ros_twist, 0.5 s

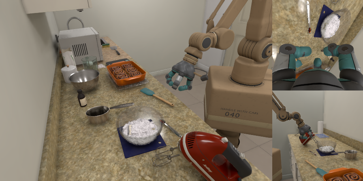R 338 -356 188, 38 -38 -84, 32 -80 51, 34, tips 0 -28 108, 24 14 108, -24 14 108. Camera 991 -296 559, -80 -31 -51, -32 95 -6

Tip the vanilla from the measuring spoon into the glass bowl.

twist: {linear: {x: 0.108, y: 0.007, z: -0.149}, angular: {x: -0.10, y: 0.20, z: 0.08}}
gripper: {position: 0.036}
thumb: {thumb_x: 0.000, thumb_y: -0.009, thumb_z: 0.007}
index: {index_x: 0.015, index_y: 0.009, index_z: 0.012}
middle: {middle_x: -0.015, middle_y: 0.009, middle_z: 0.012}
